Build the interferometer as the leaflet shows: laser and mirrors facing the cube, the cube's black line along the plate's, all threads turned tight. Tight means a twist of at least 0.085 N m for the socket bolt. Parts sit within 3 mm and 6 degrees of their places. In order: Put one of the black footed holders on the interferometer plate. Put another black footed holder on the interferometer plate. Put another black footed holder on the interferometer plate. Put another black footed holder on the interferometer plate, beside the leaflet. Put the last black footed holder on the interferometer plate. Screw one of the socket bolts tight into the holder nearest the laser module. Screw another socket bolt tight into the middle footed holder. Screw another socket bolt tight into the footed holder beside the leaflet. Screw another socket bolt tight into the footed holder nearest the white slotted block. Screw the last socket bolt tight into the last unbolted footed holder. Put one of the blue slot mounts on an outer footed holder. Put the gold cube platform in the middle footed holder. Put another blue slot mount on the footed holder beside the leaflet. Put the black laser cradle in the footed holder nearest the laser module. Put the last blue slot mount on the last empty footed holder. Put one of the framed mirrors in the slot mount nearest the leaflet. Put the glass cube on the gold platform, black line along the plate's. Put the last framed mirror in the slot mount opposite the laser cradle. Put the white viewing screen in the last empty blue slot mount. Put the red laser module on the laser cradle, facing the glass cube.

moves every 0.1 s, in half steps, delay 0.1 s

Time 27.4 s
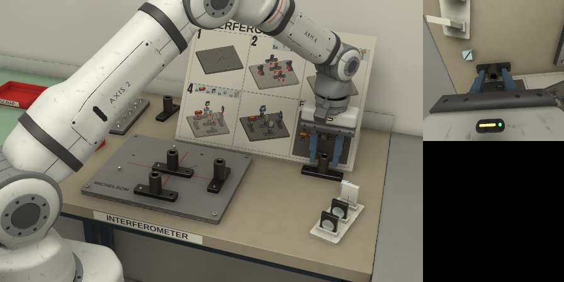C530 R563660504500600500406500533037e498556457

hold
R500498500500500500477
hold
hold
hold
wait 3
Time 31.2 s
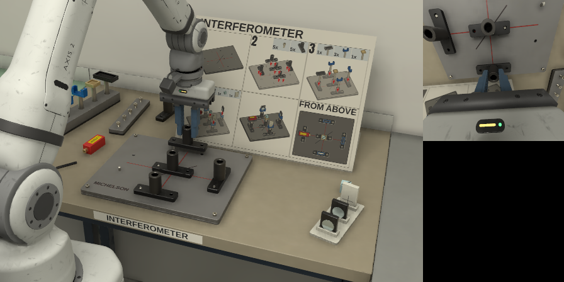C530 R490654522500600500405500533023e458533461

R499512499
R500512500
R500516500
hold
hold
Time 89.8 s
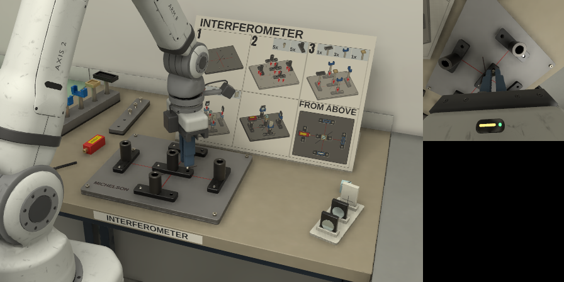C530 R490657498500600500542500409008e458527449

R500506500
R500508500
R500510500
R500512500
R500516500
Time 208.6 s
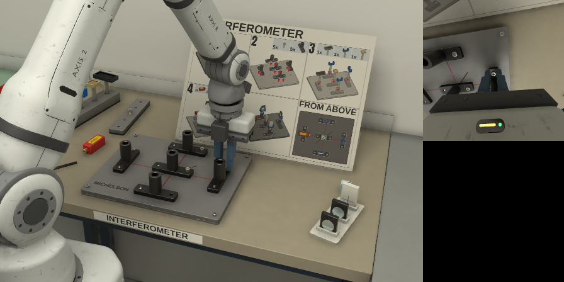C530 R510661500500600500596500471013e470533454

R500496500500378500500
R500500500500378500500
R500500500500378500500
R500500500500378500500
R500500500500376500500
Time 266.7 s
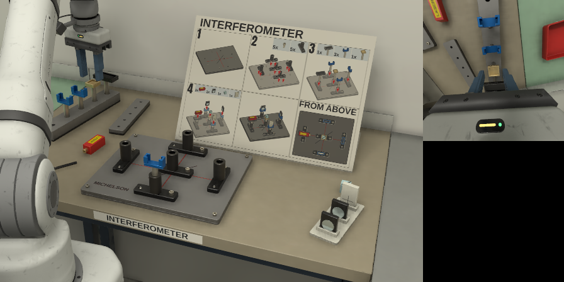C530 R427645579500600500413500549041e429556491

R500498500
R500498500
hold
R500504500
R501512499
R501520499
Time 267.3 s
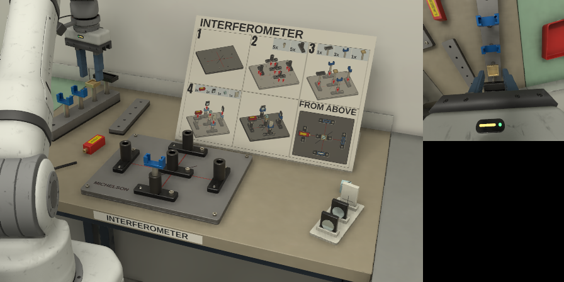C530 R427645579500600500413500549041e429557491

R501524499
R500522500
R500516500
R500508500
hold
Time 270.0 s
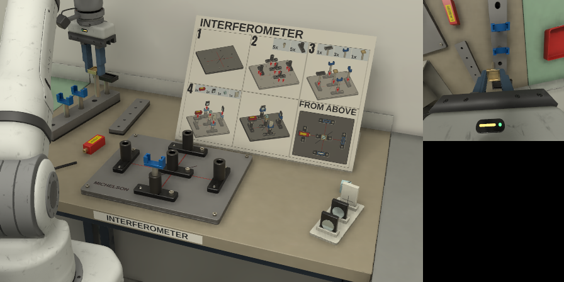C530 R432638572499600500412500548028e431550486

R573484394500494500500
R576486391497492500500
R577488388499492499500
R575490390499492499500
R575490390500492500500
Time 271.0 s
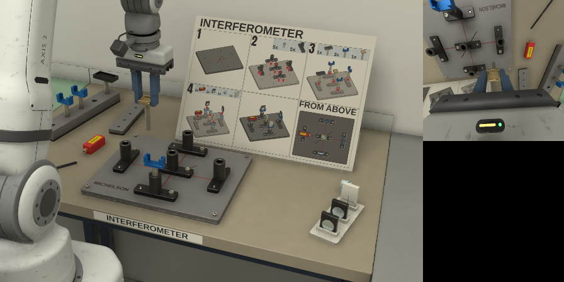C530 R470634518499600501407499536028e444523448

R561500410499494499500
R545502434
R530504459499496499500
R516502482
hold
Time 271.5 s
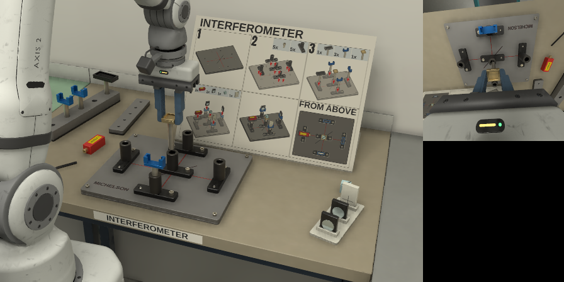C530 R482635500500600500405500532028e446520436

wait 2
R500500500
R500502500
R500506500
R500510500
R500510500
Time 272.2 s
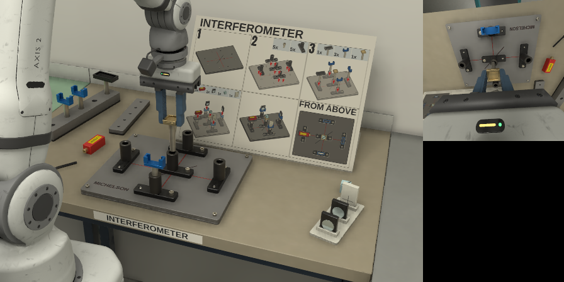C530 R482635500500600500405500532028e447520436

R500512500
R500520500
R501530499
R500534500
R501536499
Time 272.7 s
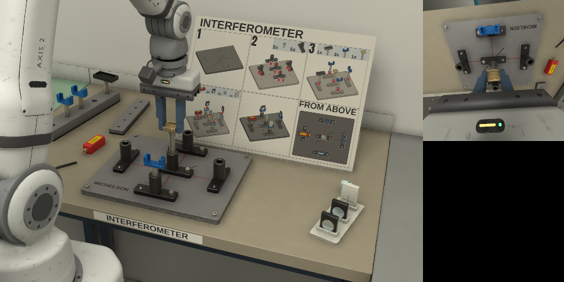C530 R482640500500600500405500532028e448521439

R500530500500500500500
R501520499
R500508500
R500502500
hold
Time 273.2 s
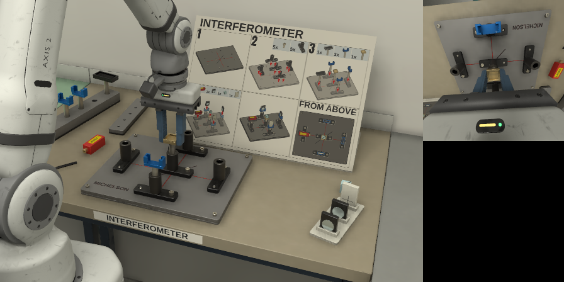C530 R482646500499600500405499532028e450522443

hold
R500502500500500500511
hold
hold
hold
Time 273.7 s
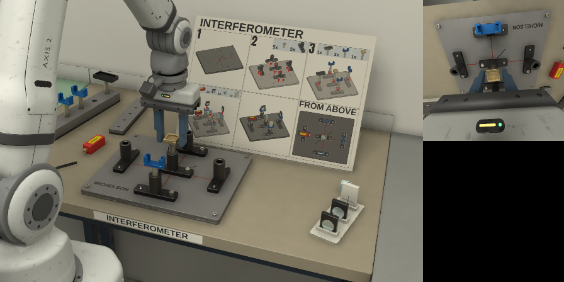C530 R482646500500600500405500532039e450522443

R501490499
R501474499
R499462501
R496462504
R484472518500502500514
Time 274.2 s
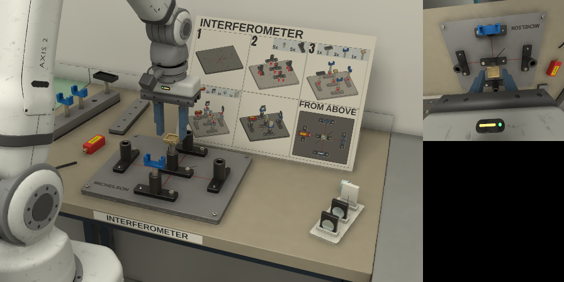C530 R482641500500600500405500532039e449521440

R469482537500504500500
R447492560500506500500
R428498581500506500500
R414502596500506500500
R410504600500508500500
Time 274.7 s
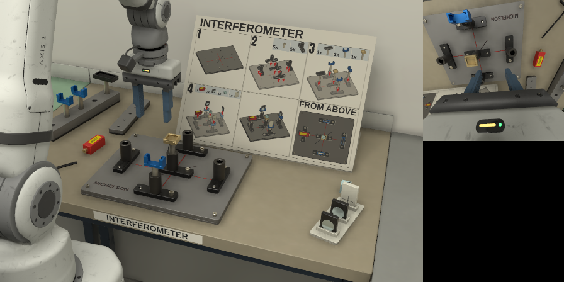C530 R470638513500600500407500536053e445522444

R408506601501508501500
R408508601501508501500
R408510601501508501500
R410512603501508501500
R410512603501508501500
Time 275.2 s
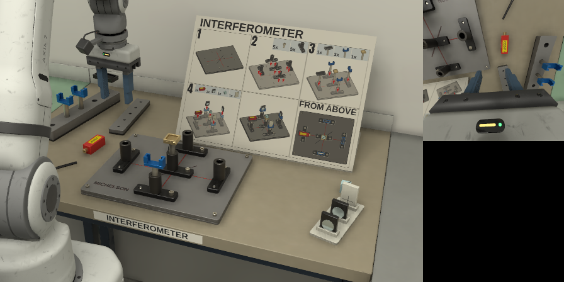C530 R447640539500600500409500542053e439529460

R408510601501508501500
R413510597501508501500
R420510590501508501500
R435510574500506500500
R454508551500504500500
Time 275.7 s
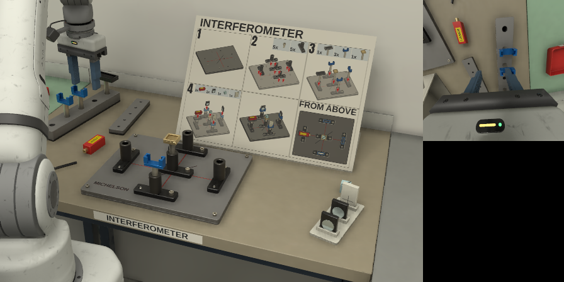C530 R425642562500600500412500548053e430542478

R475506526
R493502510
hold
hold
hold
R500498500
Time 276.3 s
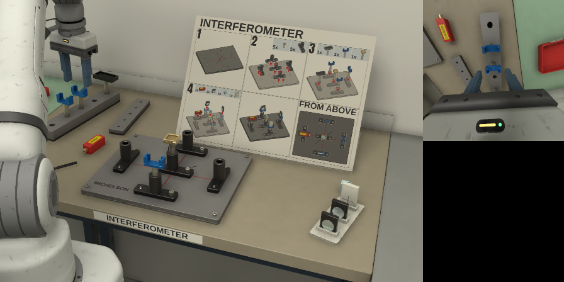C530 R420643568500600500413500549053e426547483

R500500500
R500504500
R500512500
R500526500
R500534500
R500532500
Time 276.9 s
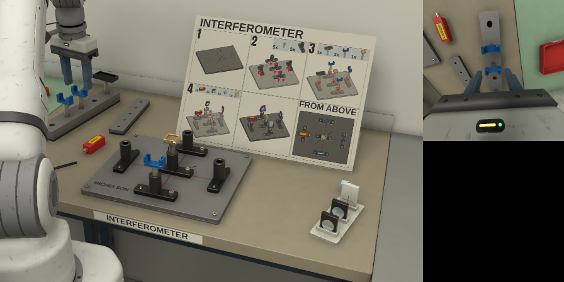C530 R420647568500600500413500549053e426548484

R500520500
hold
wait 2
R500500500500500500478
hold
hold
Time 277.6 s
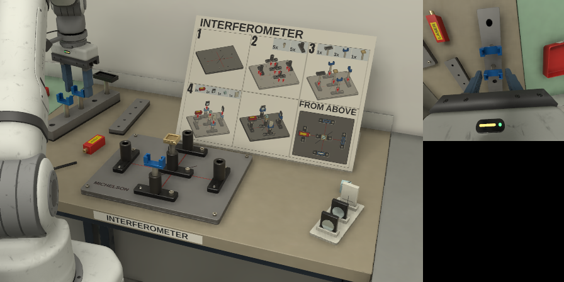C530 R420650568500600500413500549053e426550486

hold
hold
hold
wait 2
R500484500
R500468500
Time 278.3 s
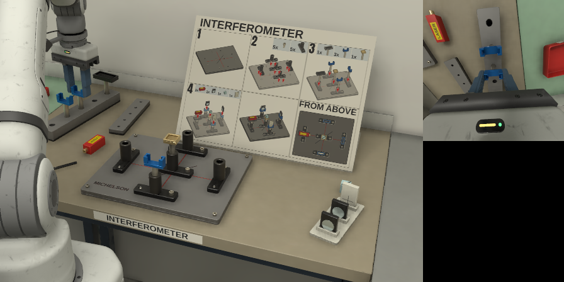C530 R420650568500600500413500549040e426550486

R501456499
R503456497
R512462492
R526468481500498500500
R554474464500496500500
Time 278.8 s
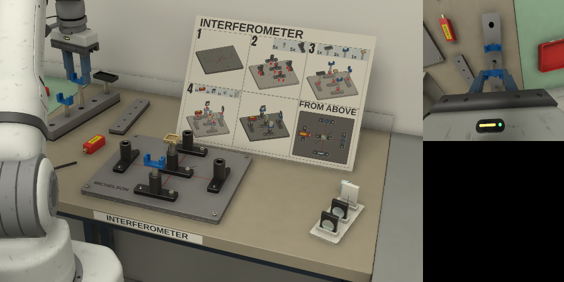C530 R422641567500600500413500549040e427546483

R577478448500494500500
R597480434500492500500
R606484426500492500500
R610486425500492500500
R610488425499492499500
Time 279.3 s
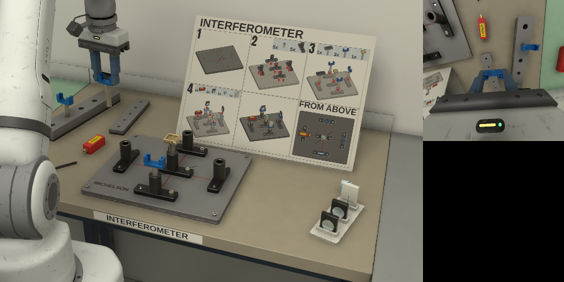C530 R444636552499600500410499544040e436536472

R610490425499490499500
R609492424499490499500
R612492424499492499500
R610494425499492499500
R602496430499492499500
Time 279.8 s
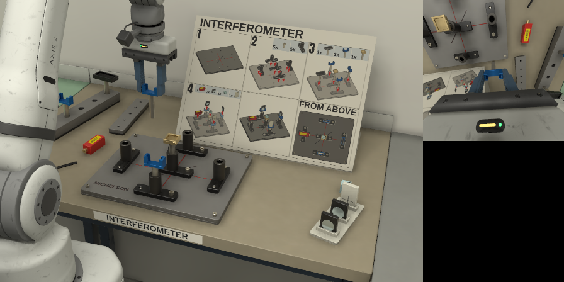C530 R472634534500600500407500537040e446529459

R590500438500492500500
R567502454
R544504471499498499500
R520502487499498499500
hold
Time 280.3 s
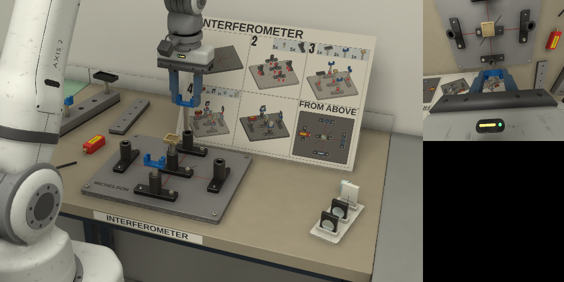C530 R489635522500600500405500532040e453527452

hold
hold
R499502501
R499504501
R499506501
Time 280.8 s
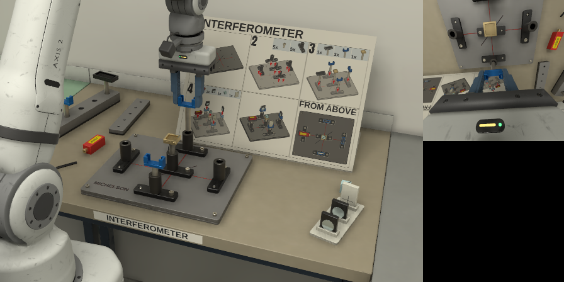C530 R490635522500600500405500532040e454527452

R500508500
R500510500
R500512500
R500520500
R500530500
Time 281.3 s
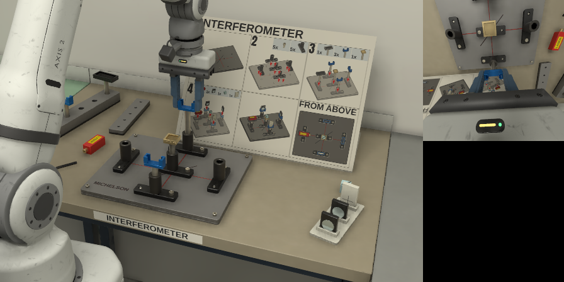C530 R490638522500600500405500532040e454528453

R500536500
R500536500
R500530500
R500520500
R500510500
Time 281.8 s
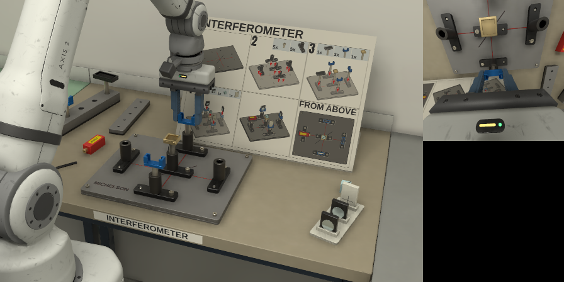C530 R490646522500600500405500532040e456530457

hold
hold
R500504500500500500511
hold
hold
hold
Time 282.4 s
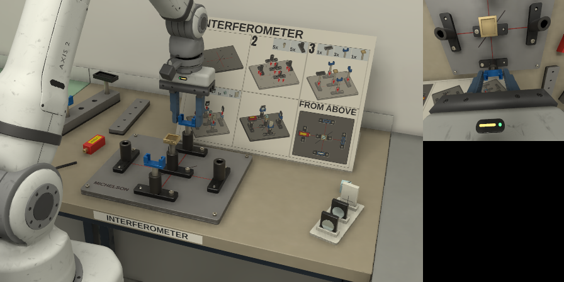C530 R490647522500600500405500532048e457531458

R500488500
R500472500
R499442501
R496410504
R487402515500502500525
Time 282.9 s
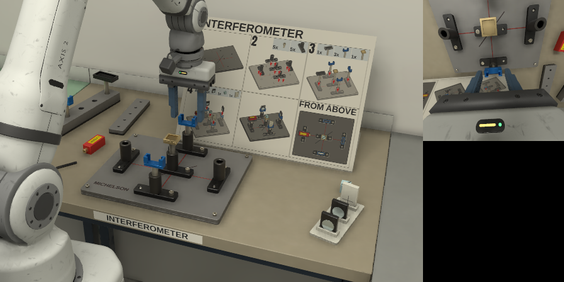C530 R490642522500600500405500532051e455529455

R472424534500504500500
R452458560499504501500
R433482584499506501500
R423500596500508500500
R417514602500508500500
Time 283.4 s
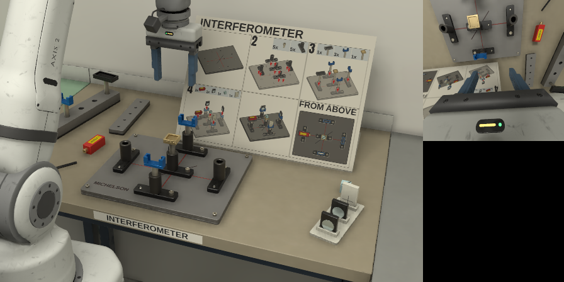C530 R481625533500600499406500535075e450528455

R417524602501508501500
R418530603501508501500
R418532603501508501500
R415536603500508500500
R415540603500508500500
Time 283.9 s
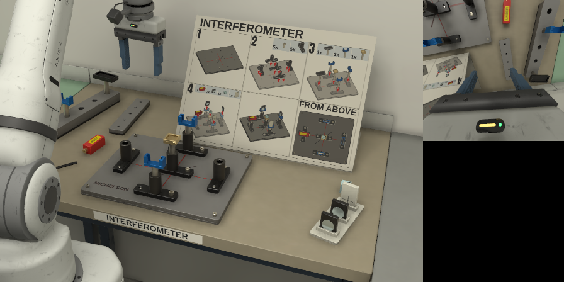C530 R460631558500600499409500541076e444539474

R417540602503508500500
R421538597503508500500
R427536589501506501500
R441532574501506501500
R460528551
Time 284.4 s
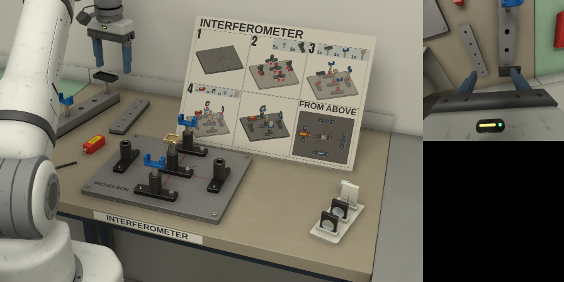C530 R439640583500600499412500547076e435560493

R479516527
R493508510
hold
hold
hold
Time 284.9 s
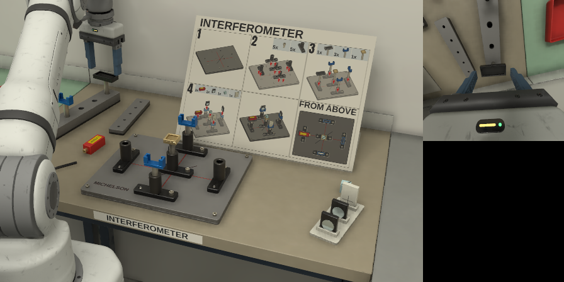C530 R433645590499600500413500549076e433569499

R500504500
R500512500
R500522500
R500526500
R500524500
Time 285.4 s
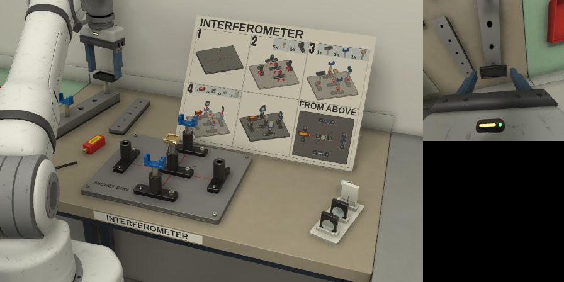C530 R433647590499600500413499549076e433570499

R501518499
hold
hold
hold
R500500500500500500478
hold
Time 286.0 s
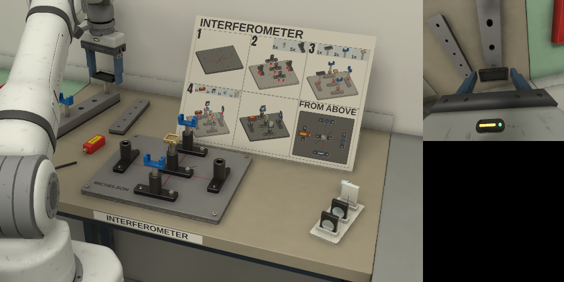C530 R433651590499600500413499549076e433571500

hold
hold
hold
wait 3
R499482499
R499468499
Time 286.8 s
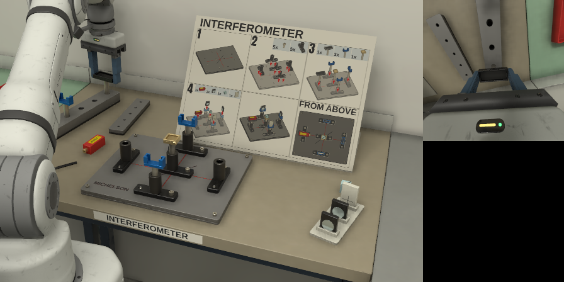C530 R433651590499600500413499549062e433571500

R500456500
R500458497
R503460486
R508466468500498500500
R518472437500496500500
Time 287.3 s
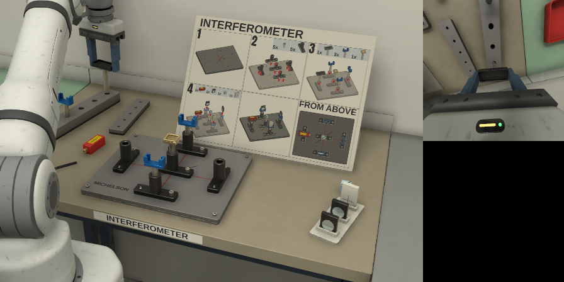C530 R434641589499600500413499549062e433567498

R525478409500494500500
R533480385500494500500
R536482374499492499500
R536484371499490499500
R535486370497490500500
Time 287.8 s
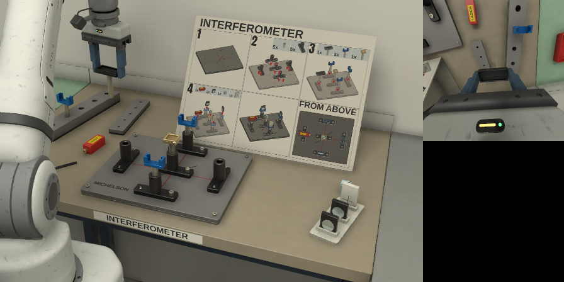C530 R441636563500600501410499544062e436544480

R536488368497492500500
R536490368497492500500
R536492368499492499500
R536494371500492500500
R534498378500492500500
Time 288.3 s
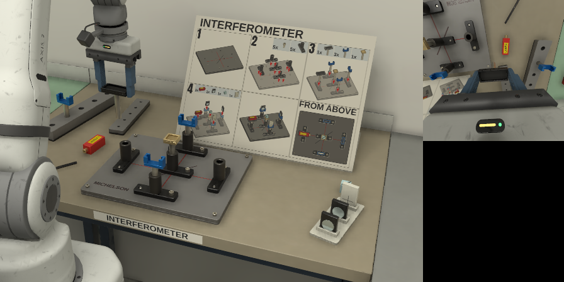C530 R451634530500600500407500537062e439527456

R531500392497492500500
R521502420
R515502451499496499500
R507502478
hold
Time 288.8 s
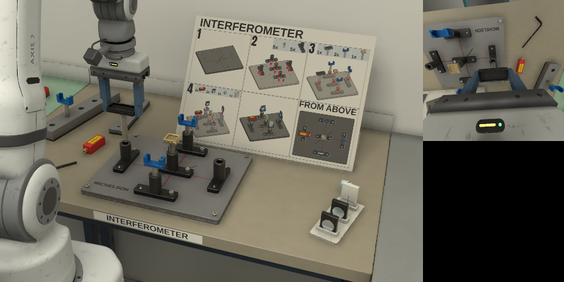C530 R457635510500600500405500532062e439520439

R500500500
hold
hold
R499500501
R499504501
R499506501
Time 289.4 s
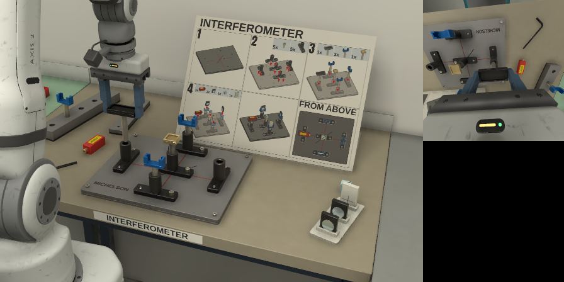C530 R457635509500600500405500532062e439519438

R497508500
R499510499
R500512500
R500520500
R499530501
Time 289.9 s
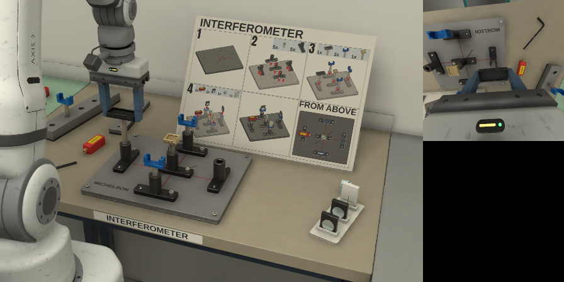C530 R456637509500600500405500532062e439520440

R500538500
R500538500
R500530500
R500520500
R500510500
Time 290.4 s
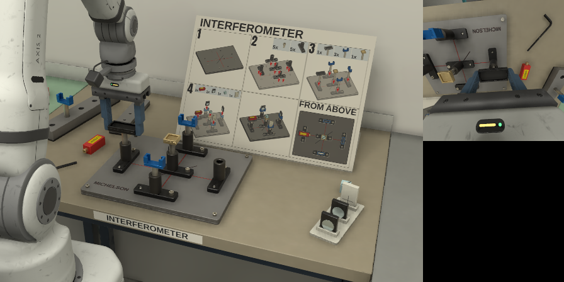C530 R456646509500600500405500532062e441522445

hold
hold
R500504500500500500511
hold
hold
hold
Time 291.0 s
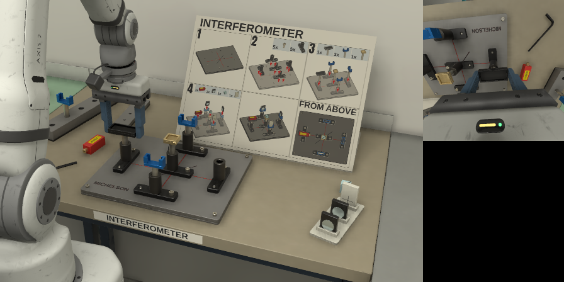C530 R456647509500600500405500532068e441522446

hold
R500498500
R500490500
R500472500
R499454501
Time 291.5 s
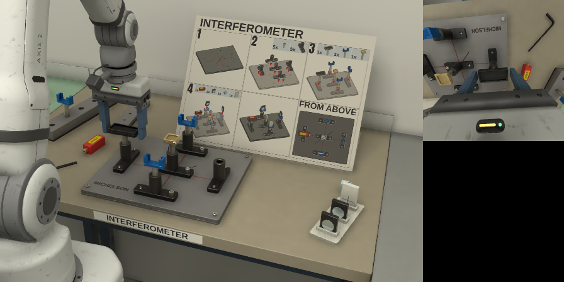C530 R456647510500600500405500532073e441522446

R496440504
R485442516500502500480
R469458534500504500500
R448480559499508501500
R429498582499510501500
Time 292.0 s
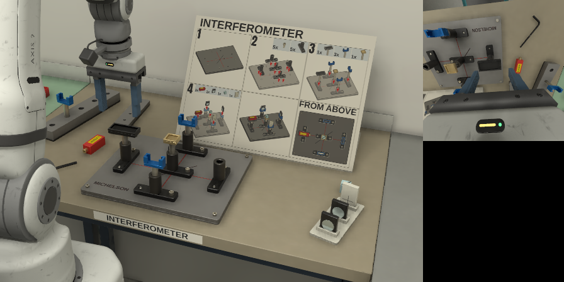C530 R453634513500600500406500533063e438520440

R417510596500512500500
R411518598501512501500
R411522598501512501500
R411524601501512501500
R414526599501510501500
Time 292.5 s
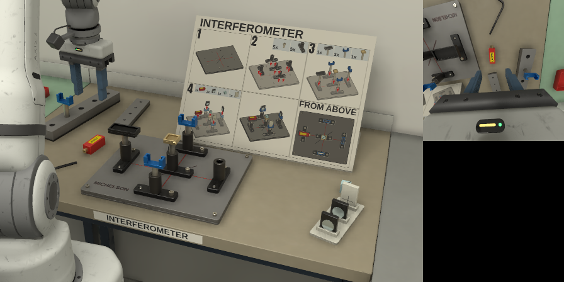C530 R433636535500600499409500542053e432527458

R420528590501510501500
R435526571501508501500
R456522549500506500500
R476514527
R491506511
